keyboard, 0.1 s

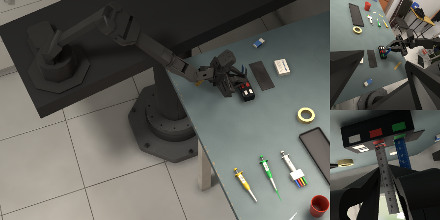R 190 1553 1097, 86 45 25, -29 2 96, 14. L 322 1341 1332, -25 49 -83, -95 -27 13, 66. Camera 1630, -4 85 53, 100 5 0

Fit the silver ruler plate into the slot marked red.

R> f1 i1 x10
